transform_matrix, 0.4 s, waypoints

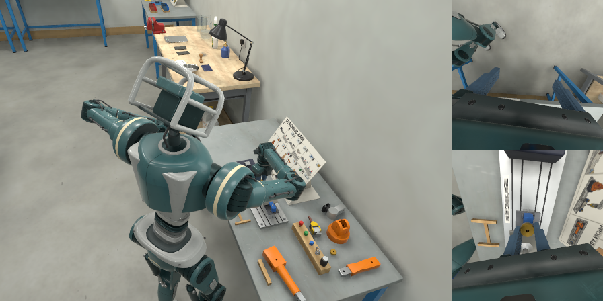R 519 -103 874, 0 0 -100, 94 -33 0, 25. L 300 344 930, 1 0 -100, 71 70 0, 110. Base. Camera -530 -558 1956, 66 43 -62, 57 -82 5
right matrix: 0.328 0.945 -0.002 0.519 0.945 -0.328 -0.002 -0.103 -0.003 -0.001 -1.000 0.874; gripper: 0.025
left matrix: -0.705 0.710 0.005 0.300 0.710 0.705 -0.002 0.344 -0.005 0.002 -1.000 0.930; gripper: 0.110
base: 0.000 0.000 0.000

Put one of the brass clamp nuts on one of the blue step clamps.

right matrix: 0.328 0.945 -0.010 0.519 0.945 -0.328 -0.001 -0.102 -0.004 -0.009 -1.000 0.873; gripper: 0.037
left matrix: -0.704 0.710 0.005 0.300 0.710 0.704 -0.003 0.344 -0.005 0.002 -1.000 0.930
